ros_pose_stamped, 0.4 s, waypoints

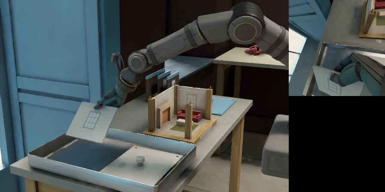R 688 137 161, 74 49 -47, -3 -67 -74, 1, tips 12 32 104, 16 45 105, 4 46 105. Base. Camera 69 1121 538, 41 -87 -28, -91 -42 0
pose: {position: {x: 0.6878, y: 0.1375, z: 0.1615}, orientation: {x: -0.839, y: 0.174, z: -0.362, w: 0.368}}
gripper: {position: 0.0010}
thumb: {thumb_x: 0.0124, thumb_y: 0.0317, thumb_z: 0.1039}
index: {index_x: 0.0161, index_y: 0.0450, index_z: 0.1050}
middle: {middle_x: 0.0035, middle_y: 0.0456, middle_z: 0.1050}
base: {forward: 0.0000, left: 0.0000, turn_left: 0.000}

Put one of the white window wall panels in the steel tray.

pose: {position: {x: 0.7206, y: 0.1727, z: 0.0872}, orientation: {x: -0.803, y: 0.202, z: -0.348, w: 0.439}}
gripper: {position: 0.0000}
thumb: {thumb_x: 0.0149, thumb_y: 0.0479, thumb_z: 0.0974}
index: {index_x: 0.0167, index_y: 0.0350, index_z: 0.1011}
middle: {middle_x: 0.0038, middle_y: 0.0406, middle_z: 0.1028}
base: {forward: 0.0000, left: -0.0001, turn_left: 0.000}
